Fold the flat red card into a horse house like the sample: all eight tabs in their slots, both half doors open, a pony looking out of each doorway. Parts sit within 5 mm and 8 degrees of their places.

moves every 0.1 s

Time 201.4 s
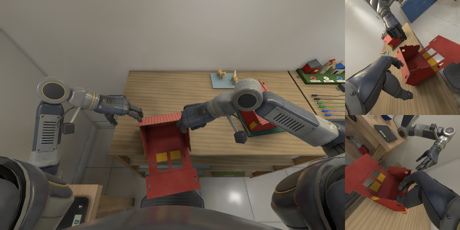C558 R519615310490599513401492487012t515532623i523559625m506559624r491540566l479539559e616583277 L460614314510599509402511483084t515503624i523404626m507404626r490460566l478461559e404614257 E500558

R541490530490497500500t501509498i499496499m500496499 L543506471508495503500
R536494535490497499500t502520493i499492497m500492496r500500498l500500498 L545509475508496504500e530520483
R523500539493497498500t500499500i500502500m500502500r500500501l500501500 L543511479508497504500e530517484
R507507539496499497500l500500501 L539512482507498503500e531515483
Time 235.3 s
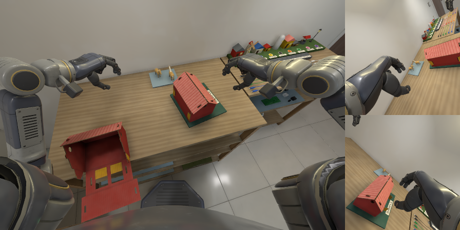C558 R555586343482593533453463580048t515515625i524578626m506578625r490540566l479539560e628571251 L447586343520592533454538420048t515485625i524422625m506422625r490460566l479461559e399608263 E500558

B516464465
B520453456
B522447451
B522447451
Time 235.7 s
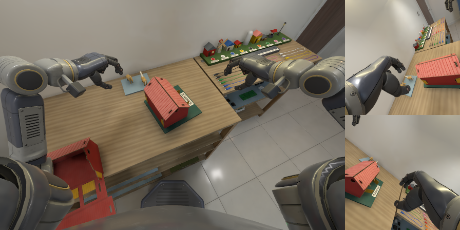C558 R555587342481593532454463581048t515515625i524578626m506578625r490540566l479539560e622572249 L448586343519593532453537420048t515485625i524422625m506422625r490460566l479461559e394608260 E500558

B520452454
L492499495500499499500 B517460462
B512471472
L495500497 B506485485
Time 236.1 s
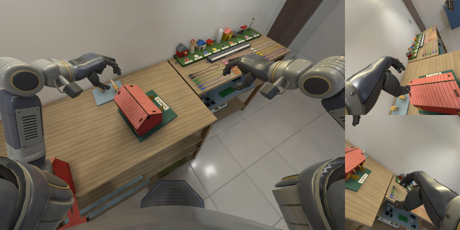C558 R554586342481593533454462580048t515515625i524578626m506578625r490540566l479539560e624571249 L446586342518593532454537420048t515485625i524422625m506422625r490460566l479461559e395608262 E500558

hold
hold
hold
hold
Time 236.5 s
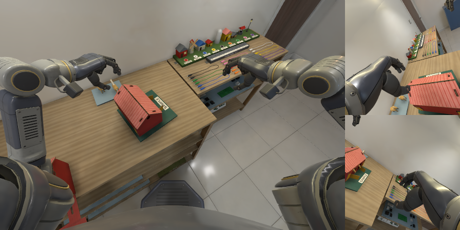C558 R555586342482593533453463580048t515515625i524578626m506578625r490540566l479539560e628571250 L447586343519593532454538420048t515485625i524422625m506422625r490460566l479461559e400608264 E500558

hold
hold
L501499499
hold
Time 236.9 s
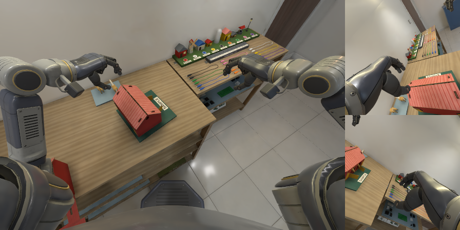C558 R554586342482593533454463580048t515515625i524578626m506578625r490540566l479539560e626571249 L447586343519593532454537420048t515485625i524422625m506422625r490460566l479461559e398608264 E500558

hold
hold
L492514512500503505500
L485527526500507510500
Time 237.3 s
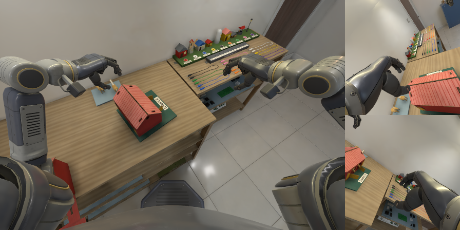C558 R555586342482593533454462580048t515515625i524578626m506578625r490540566l479539560e627571249 L444590347515594532449535421048t515485625i524422625m506422625r490460566l479461559e399608265 E500558

L481529533501508512500
L479525534501508513500
L478522535501509514500
L477519535502510514500
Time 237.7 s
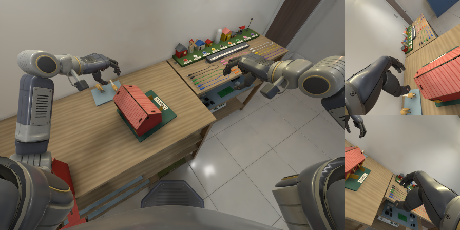C558 R555586342482593533454463580048t515515625i524578626m506578625r490540566l479539560e627571249 L435602362500595531433523430048t515485625i524422625m506422625r490460566l479461559e397605269 E500558

L478520535502509514500e494482519
L479522534501508514500
L481527530501508513500
L484532526501507511500
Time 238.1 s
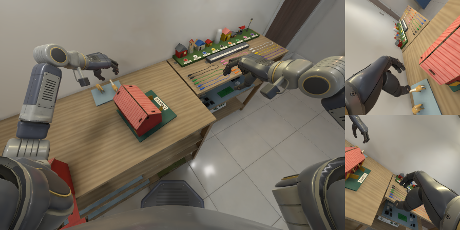C558 R555586342482593533454463580048t515515625i524578626m506578625r490540566l479539560e627571249 L425613377486593533421509439048t515485625i524422625m506422625r490460566l479461559e396598277 E500558

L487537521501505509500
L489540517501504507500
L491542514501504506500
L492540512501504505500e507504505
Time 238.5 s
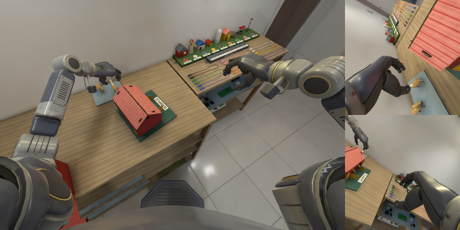C558 R555586342482593533454463580048t515515625i524578626m506578625r490540566l479539560e627571249 L420631385478591535417501445048t515485625i524422625m506422625r490460566l479461559e400600281 E500558

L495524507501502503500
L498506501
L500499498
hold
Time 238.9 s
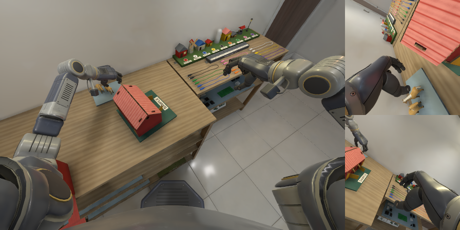C558 R555586342482593533454463580048t515515625i524578626m506578625r490540566l479539560e627571249 L419635386477591536416500446048t515485625i524422625m506422625r490460566l479461559e401600281 E500558

L500499499
hold
hold
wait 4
L496501498502495502500t500494500i500505500m500505500
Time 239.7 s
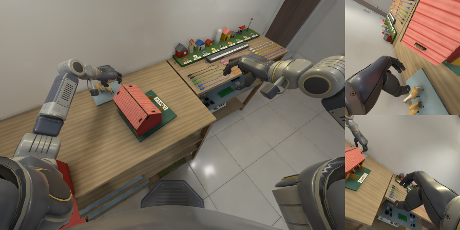C558 R555586342482593533454463580048t515515625i524578626m506578625r490540566l479539560e627571249 L419635387476590536417500445048t515484625i524422625m506422625r490460566l479461559e401600281 E500558

L493503498503490503500
L492503497504488503500t500495500i500505500m500505500
L491503497504488503500t500495499m500502500r500500499
L491503497504488504500t501483496i499509498m500507498r500500497l500500498
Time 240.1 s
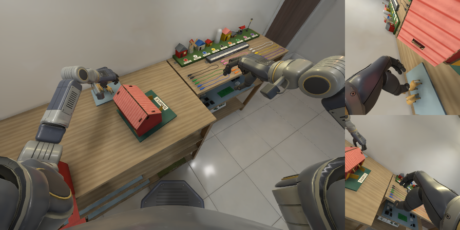C558 R555586342482593533454463580048t515515625i524578626m506578625r490540566l479539560e627571249 L415637386466587535428500431034t515477624i524428625m506428625r490460566l479461559e401604277 E500558

L492503498504488504500t500495499i500503499m500502499r500500499l500501500
L495502498503493502500t500505501i500499500m500499501r500500501l500500501
Ll500500501
Lt500505501
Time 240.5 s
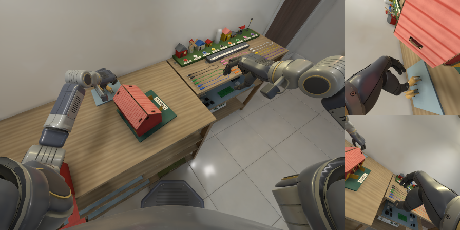C558 R555586342482593533454463580048t515515625i524578626m506578625r490540566l479539560e627571249 L413637385460585535434500425033t515477624i523429625m506429625r490460566l479461560e402607275 E500558

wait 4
L501499499
hold
hold
L500499499
hold
L499501500500499500500
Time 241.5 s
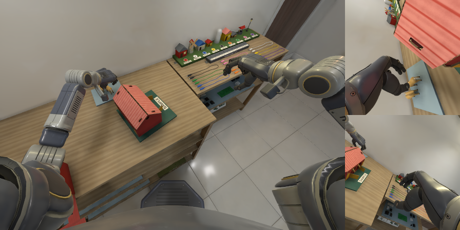C558 R555586342482593533454463580048t515515625i524578626m506578625r490540566l479539560e627571249 L413637386460585535434500425034t515477624i523429625m506429625r490460566l479461560e403607275 E500558

L495511505500498500500
L491522509500498500500
L489525510500498500500
L489523509
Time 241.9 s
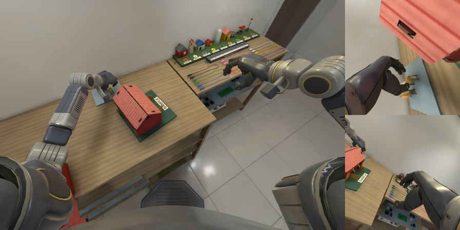C558 R555586342482593533454463580048t515515625i524578626m506578625r490540566l479539560e627571249 L410645389459585533436500423034t515477624i523429625m506429625r490460566l479461560e404607277 E500558

L491517506
L494512504
L496505501
L499501499
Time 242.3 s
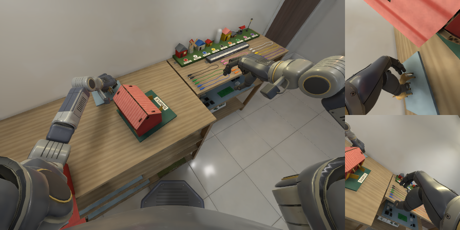C558 R555586342482593533454463580048t515515625i524578626m506578625r490540566l479539560e627571249 L407651391459585533436500423034t515477624i523429625m506429625r490460566l479461560e405607278 E500558

hold
hold
Lt500495500i500503500m500504500
Lt500494500m500505500
Li500504500m500505500
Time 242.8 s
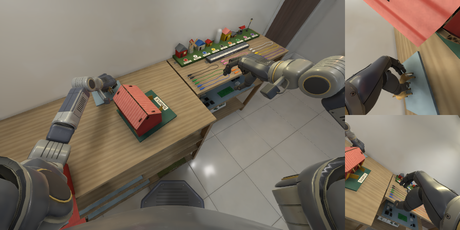C558 R555586342482593533454463580048t515515625i524578626m506578625r490540566l479539560e627571249 L407651391459585534436500423027t515474624i523431625m506432625r490460566l479461560e405607278 E500558

Lt500496500i500504500m500505500
Lt500496500m500505500
Lt500501500i500504500m500506500
Lt500497499i500501500m500501499
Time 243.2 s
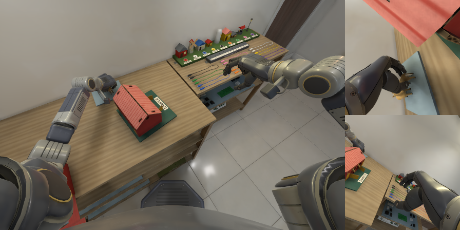C558 R555586342482593533454463580048t515515625i524578626m506578625r490540566l479539560e627571249 L407651391459585534436500423022t515472625i523435625m506437626r490460566l479461560e405607278 E500558

Lt501492498i500501499m500502498r500500498l500500499
Lt501488497i500502499m500502498r500500497l501500497
Lm500504498r500500497
Lt500491498i499505499m500505498r500500497l501499497
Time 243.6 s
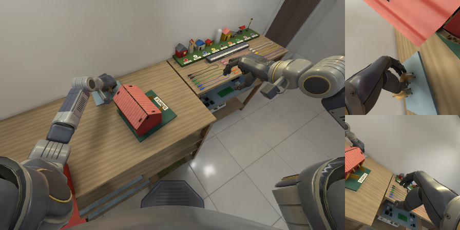C558 R555586342482593533454463580048t515515625i524578626m506578625r490540566l479539560e627571249 L407651391459585534436500423020t516470624i524434625m507436625r490460563l479461557e405607278 E500558

Lt500492498r500500497
Lr500500497l500500498
Lr500500497l500500498
hold
Lt501491498r500499497l500499498
hold
Lt501490497l500499498
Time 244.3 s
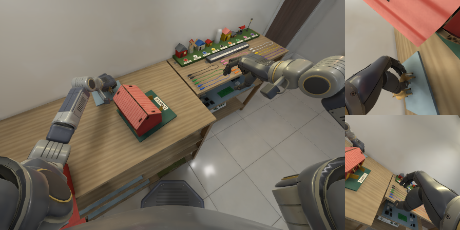C558 R555586342482593533454463580048t515515625i524578626m506578625r490540566l479539560e627571249 L407651391459585534436500423020t515470624i523434625m507436625r490459558l478459552e405607278 E500558

Lm499505498r500499499
Ll500499499
Lm500506498r499499499
L500498499
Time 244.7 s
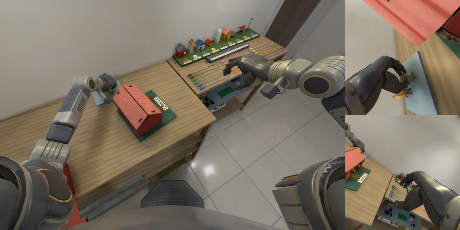C558 R555586342482593533454463580048t515515625i524578626m506578625r490540566l479539560e627571249 L407651391459585534436500423020t515470624i523434625m506436625r490458556l478458551e405607278 E500558

L502494497
L505487495e496497498
L508475493e493496497
L508464490e493495497
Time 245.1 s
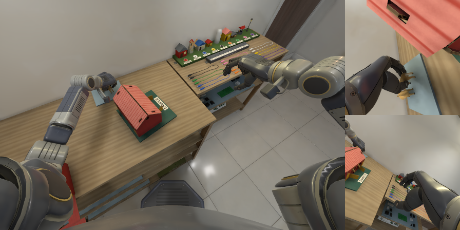C558 R555586342482593533454463580048t515515625i524578626m506578625r490540566l479539560e627571249 L409645390459585534436500423020t516470624i523434625m507437625r490458556l478458551e404606277 E500558

L507461484500497500500e493498494
L504465476500494500500
L499478464500489500500
L493489454500485500500
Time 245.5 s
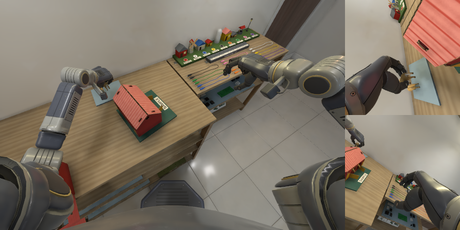C558 R555586342482593533454463580048t515515625i524578626m506578625r490540566l479539560e627571249 L410631379456585530444500417020t516470624i523434625m507437625r490458556l478458551e402608271 E500558

L491494450500483500500
L491496449499482500500
L491497449499482500500
L492497450499482500500e522518470
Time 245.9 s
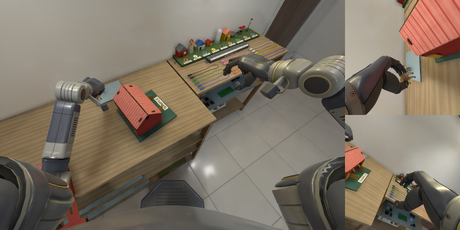C558 R555586342482593533454463580048t515515625i524578626m506578625r490540566l479539560e627571249 L406629357450585518468501405020t516470624i523434625m507437625r490458556l478458551e409619256 E500558

L494499450499482500500e527517471
L496502451499482500500e536519473
L499506452499482500500e548520475
L502508455499482500500
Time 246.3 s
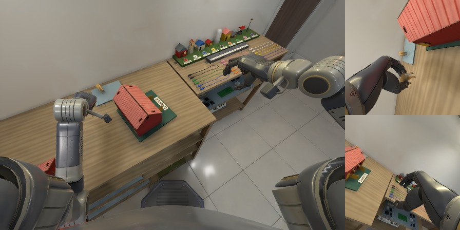C558 R555586342482593533454463580048t515515625i524578626m506578625r490540566l479539560e627571249 L404629335447585504495501400020t516470624i523434625m507437625r490458556l478458551e426627243 E500558

L504508463499484500500
L505508470499487500500
L505509472499488500500e584495498
L506511468499486501500e578484492
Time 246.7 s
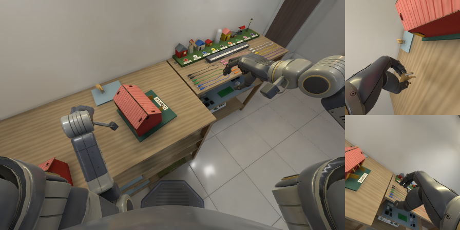C558 R555586342482593533454463580048t515515625i524578626m506578625r490540566l479539560e627571249 L406633320448585492517501401020t516470624i523434625m507437625r490458556l478458551e461629240 E500558

L508513461499483501500e573476486
L508514458499482500500e564471483
L507514458500482500500
L506515460500482500500
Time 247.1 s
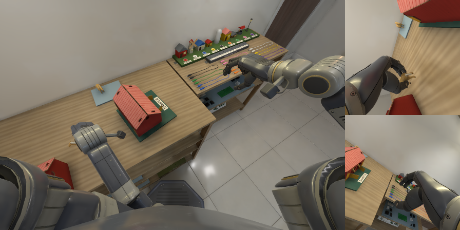C558 R555586342482593533454462580048t515515625i524578626m506578625r490540566l479539560e626571249 L409639302452585478542500409020t516470624i523434625m507437625r490458556l478458551e490617233 E500558

L506517464500483500500t499490498i500506499r500499500
L504522475499489500500
L502526488499495500500
L500522496500498500500e506494500
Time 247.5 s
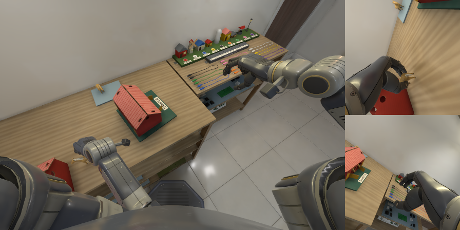C558 R554586343482593533454462580048t515515625i524578626m506578625r490540566l479539560e626571250 L412648291457585470557500418020t514470624i524435625m507437625r490457556l478458551e500607228 E500558

L499515498
L499510499t502489497m499505499
L499507500
L499504499
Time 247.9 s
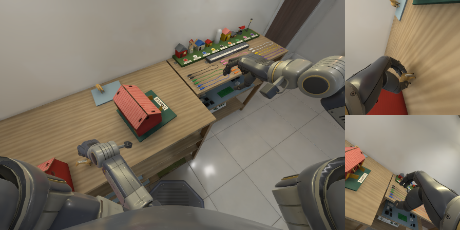C558 R554586343482593533454463580048t515515625i524578626m506578625r490540566l479539560e626571250 L412653291457585469558500418020t515470624i524435625m506437626r490457556l478458551e501607228 E500558

L499501499
hold
hold
hold
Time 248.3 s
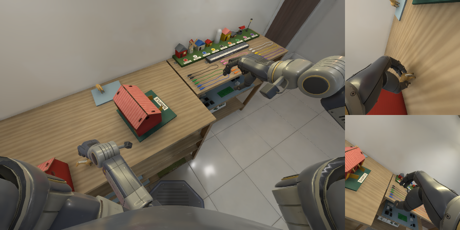C558 R554586342482593533454462580048t515515625i524578626m506578625r490540566l479539560e626571250 L412654291457585469558500418020t515470624i524435625m506437626r490457556l478458551e500607228 E500558

hold
L498500499
hold
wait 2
Lt501494499i499503499m500503499
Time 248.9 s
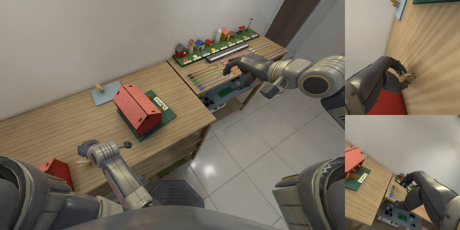C558 R554586342482593533454462580048t515515625i524578626m506578625r490540566l479539560e626571250 L411654291457585469558500418020t515470624i524435625m506437626r490457556l478458551e500607228 E500558

Lt500499500i500501500m500501500
Lt500501500i500499500m500499500
Lt500502500i500497500m500497500
Lt500503500i500496500m500496500
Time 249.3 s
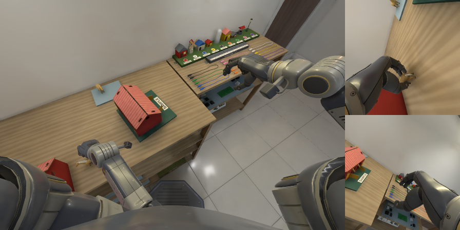C558 R554586343482593533454462580048t515515625i524578626m506578625r490540566l479539560e626571250 L411654291457585469558500418023t515472625i524433626m506435626r490457556l478458551e500607228 E500558

Lt500506500i500493500m500492500r500501502l500501501
Lt500509500i500493500m500491500l501502503
Lr500502506l501502506
Lr500501504l500500504
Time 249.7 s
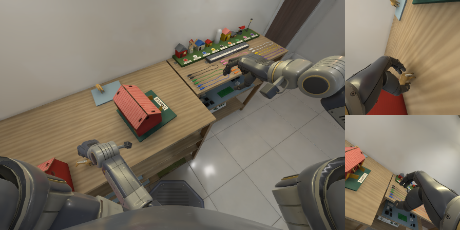C558 R554586342482593533454462580048t515515625i524578626m506578625r490540566l479539560e626571250 L411654291457585469558500418040t515481625i524426626m506426626r490459560l478460554e500607228 E500558

Ll500500502
Lr500500502l500500502
hold
Lr500500502
Lr500500502l501500501
Lr500500502
hold
Ll500501501
hold
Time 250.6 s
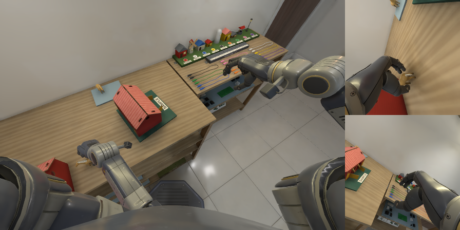C558 R554586342482593533454462580048t515515625i524578626m506578625r490540566l479539560e626571250 L411654291457585469558500418042t515482625i524425626m506425626r490459565l479461559e500607228 E500558

L500498500
L502493502
L506486504
L510479507
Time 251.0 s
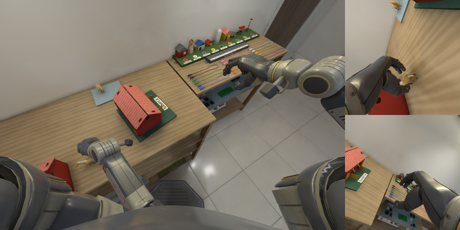C558 R555586342482593533454462580048t515515625i524578626m506578625r490540566l479539560e627571250 L414649292457585469558500418042t515482625i524425626m506425626r490459566l478461559e501606228 E500558

L513475508e506495505
L513473508e507495506
L510478507
L504489503
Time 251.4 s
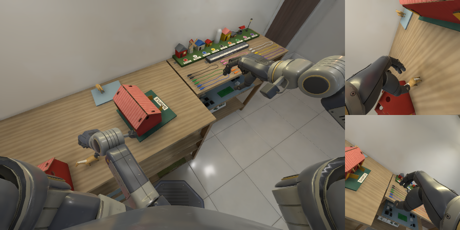C558 R554586342482593533454462580048t515515625i524578626m506578625r490540566l479539560e626571250 L419639296457585470558500418042t515482625i524425626m506425626r490459566l478461559e503605230 E500558

hold
L499500499
hold
hold
hold
